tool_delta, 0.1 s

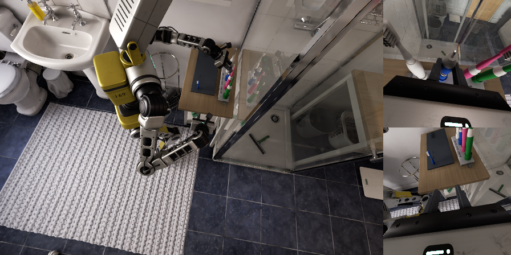R 109 838 394, 15 58 80, 98 0 -19, 39. L 296 848 736, 78 58 -23, -29 1 -96, 26. Base. Camera 973, 5 93 37, 100 -5 0

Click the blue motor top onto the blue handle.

L485499510500500500474 B500500500
